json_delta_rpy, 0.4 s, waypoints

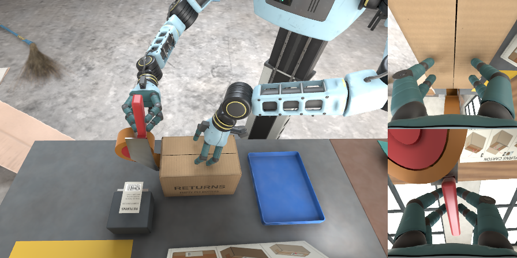R 657 -90 315, 71 71 0, -71 71 4, 15, tips 18 -19 131, 19 12 130, -19 16 131, -19 -15 131. L 543 24 181, 24 -24 -94, 70 71 0, 65, tips 19 41 131, 19 -41 131, -19 -42 131, -19 42 131. Base. Camera 823 242 739, -45 -41 -79, -68 73 1

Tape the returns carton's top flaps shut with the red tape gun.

{"right": {"position": {"x": -3.4, "y": 3.7, "z": 25.0}, "rotation": {"roll": 1.5, "pitch": 1.3, "yaw": 0.4}, "grip": 0.00, "thumb": {"thumb_x": 1.0, "thumb_y": 29.8, "thumb_z": -14.6}, "index": {"index_x": 0.0, "index_y": -36.6, "index_z": -26.8}, "middle": {"middle_x": 0.0, "middle_y": -41.8, "middle_z": -29.7}, "ring": {"ring_x": 0.0, "ring_y": 40.6, "ring_z": -28.6}}, "left": {"position": {"x": 0.1, "y": 0.0, "z": -8.1}, "rotation": {"roll": 0.0, "pitch": -0.2, "yaw": 0.0}, "grip": 0.69, "thumb": {"thumb_x": 0.1, "thumb_y": 4.4, "thumb_z": 0.3}, "index": {"index_x": 0.0, "index_y": -8.0, "index_z": 1.0}, "middle": {"middle_x": 0.0, "middle_y": 0.7, "middle_z": 0.0}, "ring": {"ring_x": 0.0, "ring_y": 1.3, "ring_z": -0.2}}, "base": {"forward": 0.1, "left": -0.2, "turn_left": 0.0}}
